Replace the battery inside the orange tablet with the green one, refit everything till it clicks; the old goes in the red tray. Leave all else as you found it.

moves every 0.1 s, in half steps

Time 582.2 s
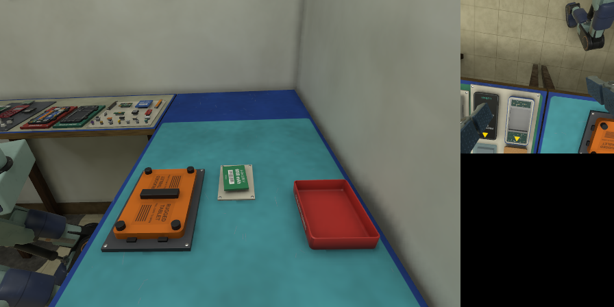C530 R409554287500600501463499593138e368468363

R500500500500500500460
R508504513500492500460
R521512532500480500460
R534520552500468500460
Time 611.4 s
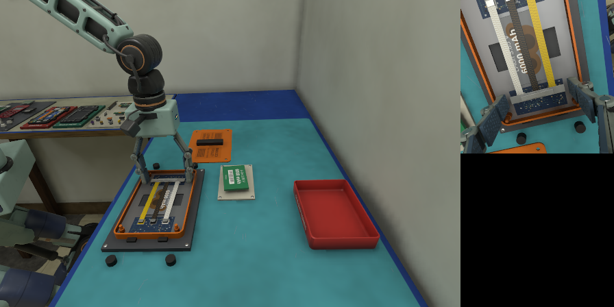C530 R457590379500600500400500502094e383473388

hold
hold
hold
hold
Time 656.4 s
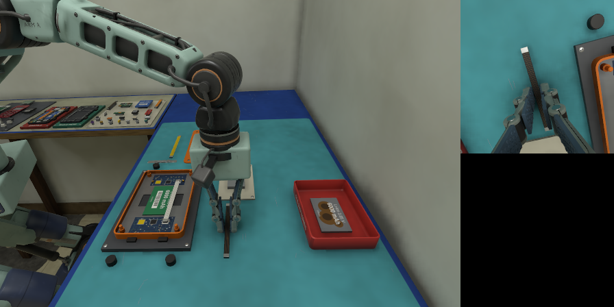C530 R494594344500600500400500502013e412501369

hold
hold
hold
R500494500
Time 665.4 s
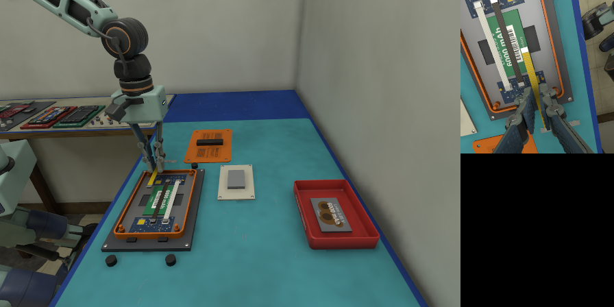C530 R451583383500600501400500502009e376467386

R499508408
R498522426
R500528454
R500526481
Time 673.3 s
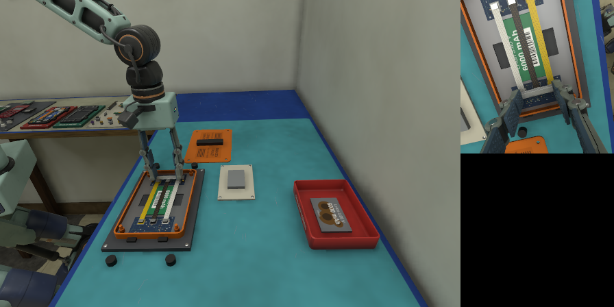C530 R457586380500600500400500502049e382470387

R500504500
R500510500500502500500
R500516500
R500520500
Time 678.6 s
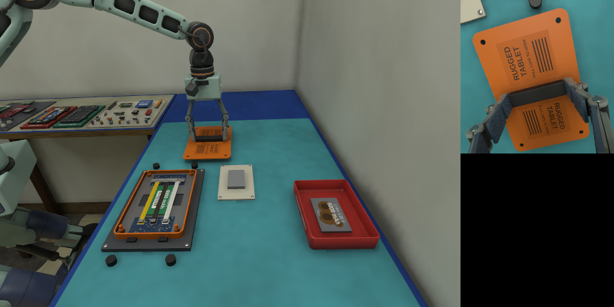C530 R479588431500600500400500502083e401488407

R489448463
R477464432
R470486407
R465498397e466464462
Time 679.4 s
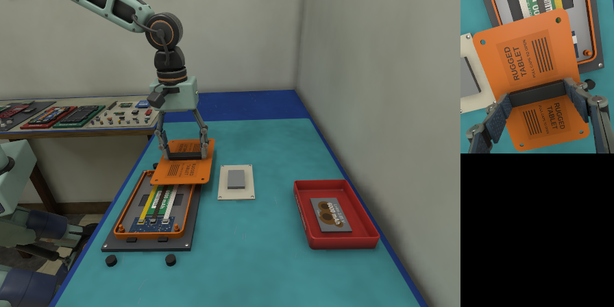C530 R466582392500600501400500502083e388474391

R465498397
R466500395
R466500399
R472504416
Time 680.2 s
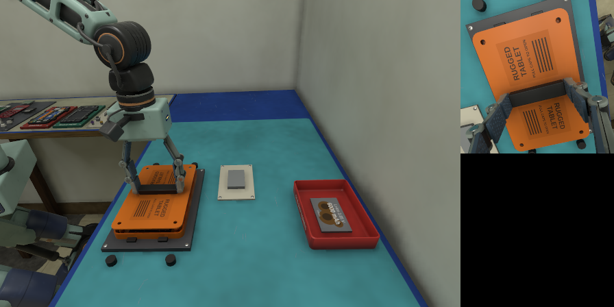C530 R457583363500600500400500502083e382471381

hold
R500506500
R500512500
R500514500
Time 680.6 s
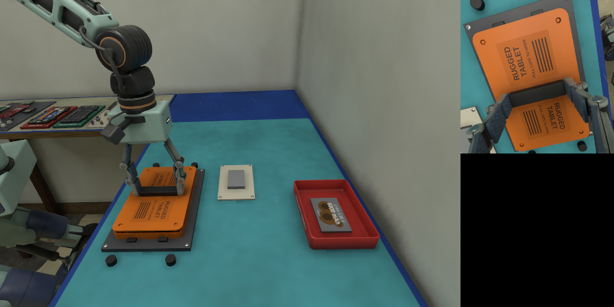C530 R457585363500600500400500502083e383471381

R500510500
R500508500
R500506500
hold
hold
R500502500500500500511
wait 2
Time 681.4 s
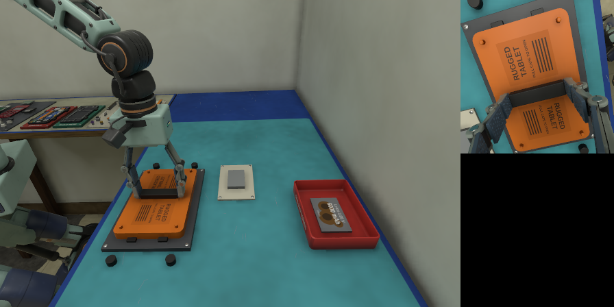C530 R457587363500600500400500502083e383471380

hold
hold
hold
hold
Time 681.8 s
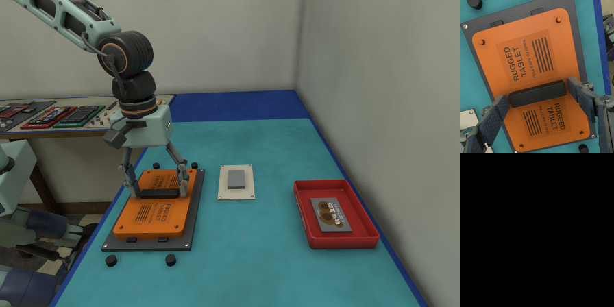C530 R457587363500600500400500502094e384471380

R500500500
R500492500
R500478500
R506472514500500500460
R515478540500500500460
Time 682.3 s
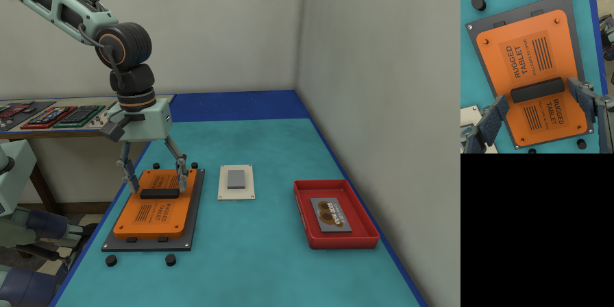C530 R457584363500600500400500503094e382471381

R524486564500500500460
R531494581500500500460
R535500590500500500462
R534502592
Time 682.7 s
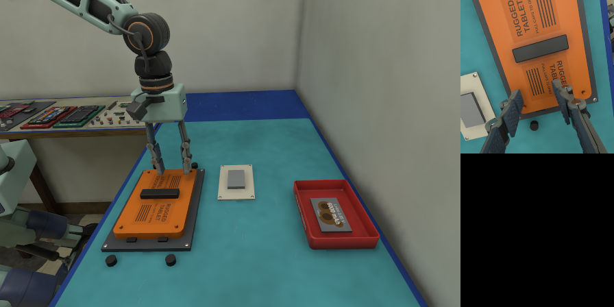C530 R463581381500600500400500503042e385472386

R533504588
R533510583
R523522566
R515536540
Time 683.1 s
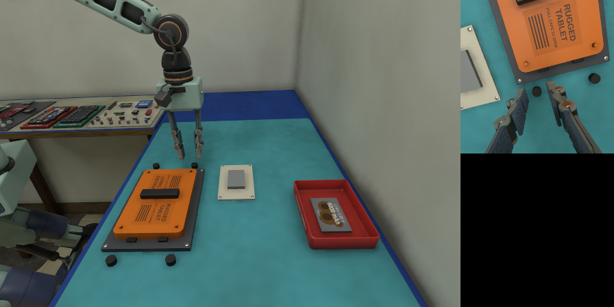C530 R470584398500600500400500503032e391476393

R506534514
hold
R499502502
hold
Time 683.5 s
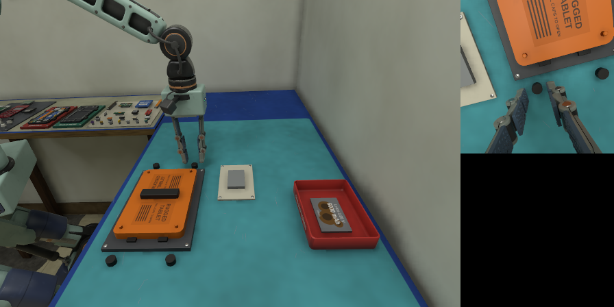C530 R471588400500600500400500503032e393478394

hold
R501510498
R501520498
R500524500
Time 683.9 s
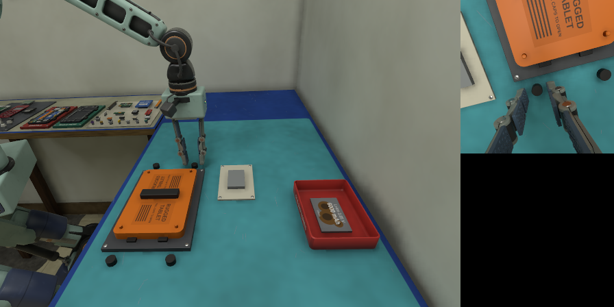C530 R471590400500600500400500503032e394479394

R500518500
R500512500
hold
hold
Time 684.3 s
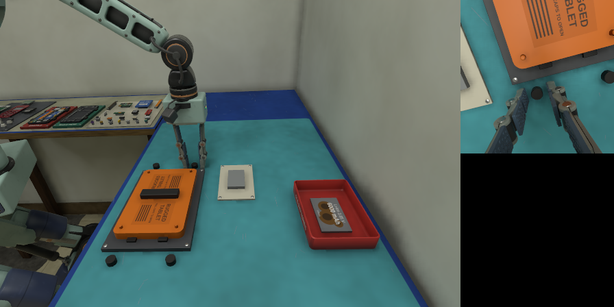C530 R471593400500600500400500503032e395479394

R500500500500500500474
hold
hold
hold
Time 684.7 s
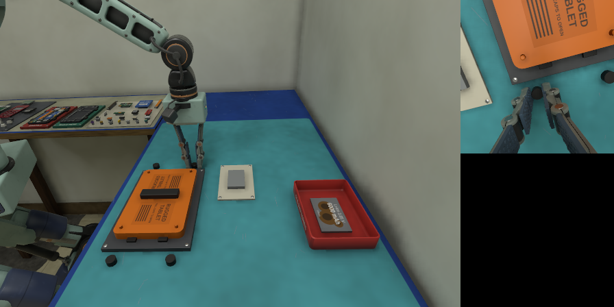C530 R471593400500600500400500503017e395480394

hold
hold
R500498500
R500486500
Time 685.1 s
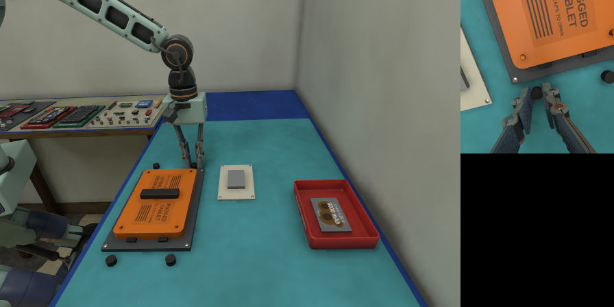C530 R471593400500600500400500503017e395479394

R501468498
R500454492
R500450481
R499462456e485488489
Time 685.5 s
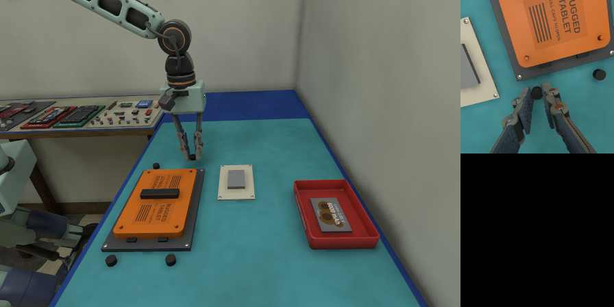C530 R471586399500600500400500503017e391477393

R499480435
R499502441
R500514458
R500512479
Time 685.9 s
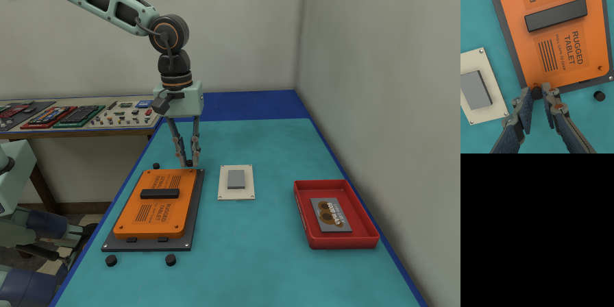C530 R471583387500600501400500503017e391476389

hold
R500500500
hold
R500502500
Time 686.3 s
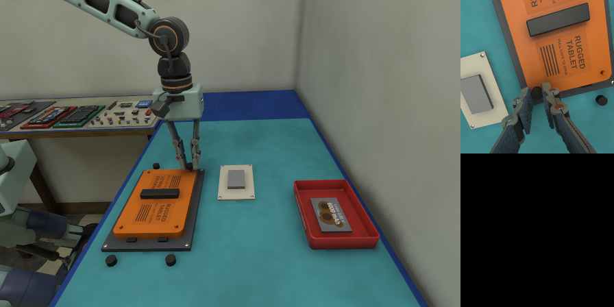C530 R471584386500600500400500503017e391476389

R500508500
R500514500
R500518500
R500522500
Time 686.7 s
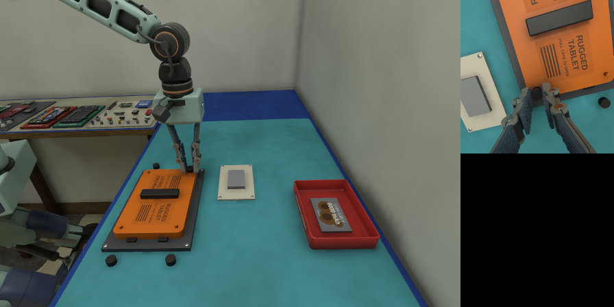C530 R471586386500600500400500503017e392477389

R500524500
R500530500
R500532500
R500526500
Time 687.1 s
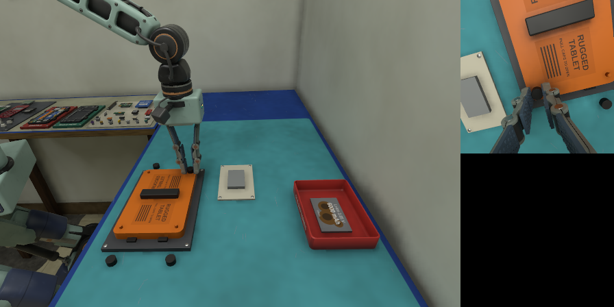C530 R471587386501600500400501503017e393477389

R500512500
R500496500
R500492500
hold
hold
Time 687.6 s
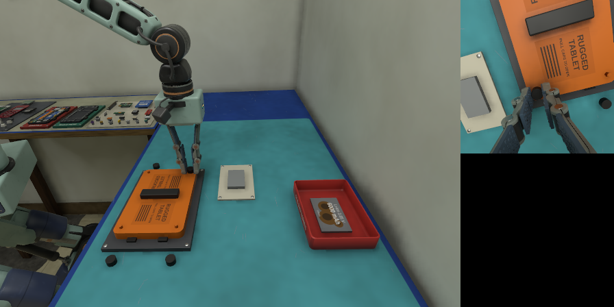C530 R471587386500600500400500503017e392477388

R500492500500500500511
hold
hold
hold
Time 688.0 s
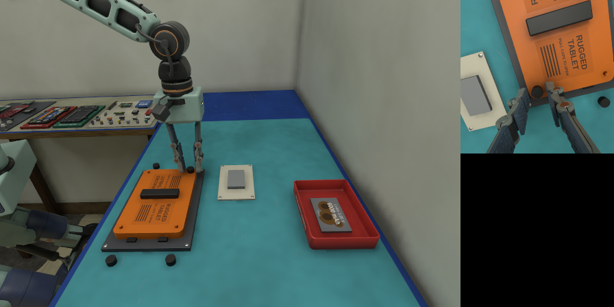C530 R471586386500600500400500503028e392477388

R498496499
R498482499
R485478508500500500504
R461482524
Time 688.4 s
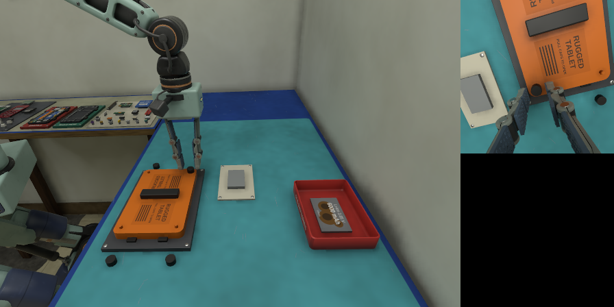C530 R470583386500600500400500503031e390475389

R436488539
R422494547
R417502550
R417510550
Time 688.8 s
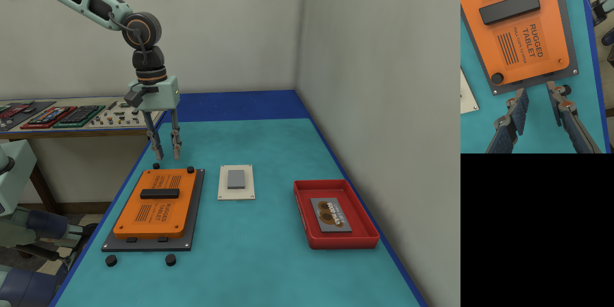C530 R454582396500600500400500503032e377468391

R434520538
R462534522
R484536512
hold
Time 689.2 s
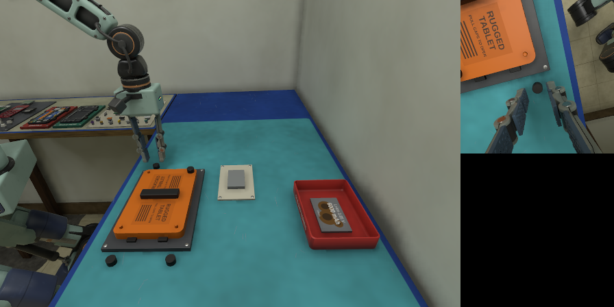C530 R444588402500600500400500503032e373466392

hold
hold
hold
R501512498
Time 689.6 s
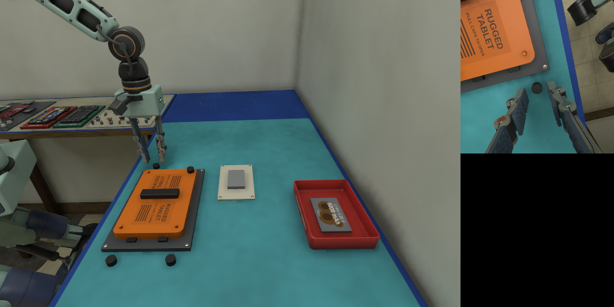C530 R444588402500600500400500502032e373466392

R501522498
R500522500
R500518500
R500512500
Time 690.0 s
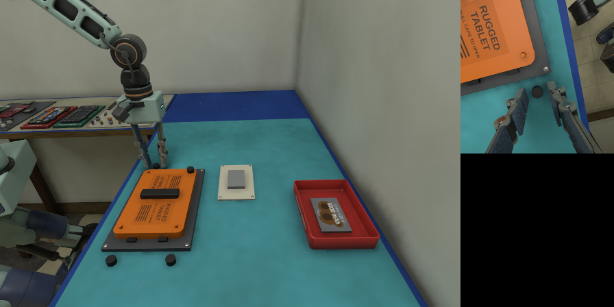C530 R444592402500600500400500502032e376467393

R500506500
hold
hold
R500500500500500500474
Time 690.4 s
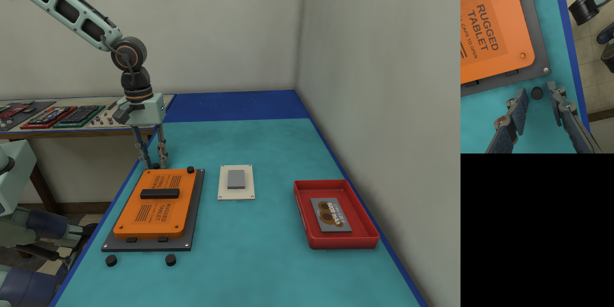C530 R444593402500600500400500502032e376468393

hold
hold
hold
hold
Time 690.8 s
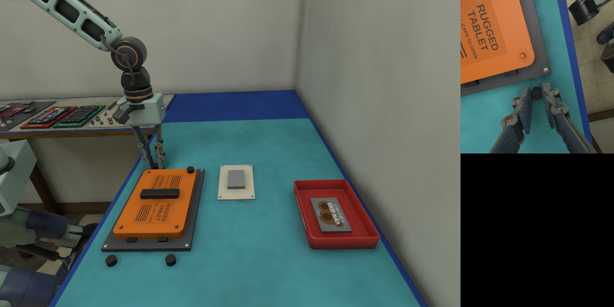C530 R444593402500600500400500502017e376468393

hold
R500496500
R500484500
R501468498
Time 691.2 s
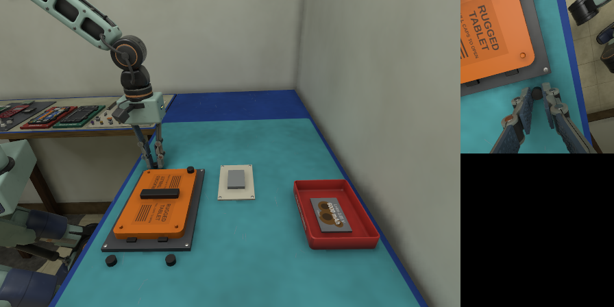C530 R444592402500600500400500502017e375467393

R500454492
R500450479
R500462454
R498482432
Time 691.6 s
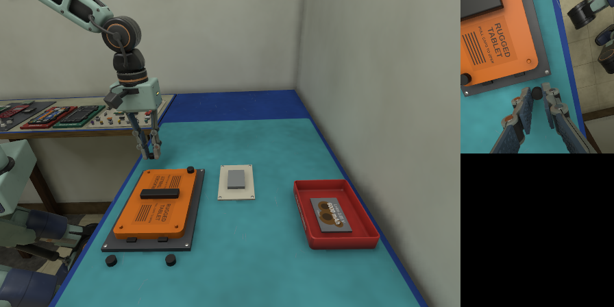C530 R444582396500600500400500502017e370465390

R499504437
R499516458
R500514479
hold
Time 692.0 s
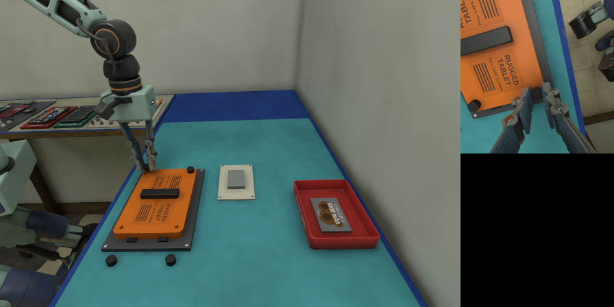C530 R444584386500600500400500503017e371465388

hold
hold
R501506498
R501514498
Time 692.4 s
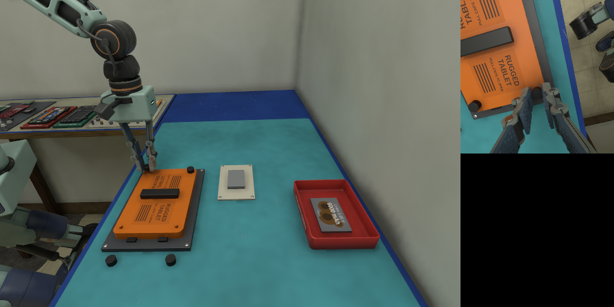C530 R444584386500600500400500502017e371465388

R501520498
R500522500
R500524500
R500532500
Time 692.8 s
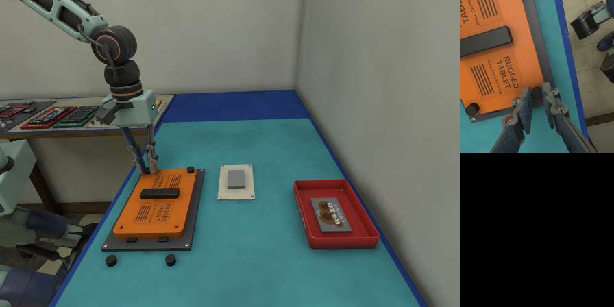C530 R444586386500600500400500502017e372466388

R500532500
R501526498
R501510498
R501496498
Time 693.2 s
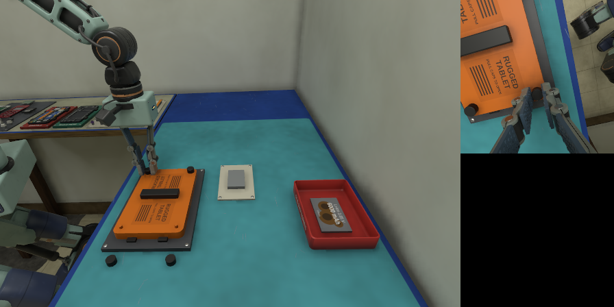C530 R444587386500600500400500502017e372466388

R500492500
hold
hold
R501492498500500500511
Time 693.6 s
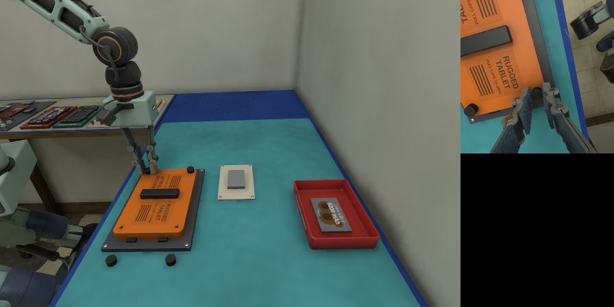C530 R444587386500600500400500502017e372466388

hold
hold
R497500501500500500500
R497494501
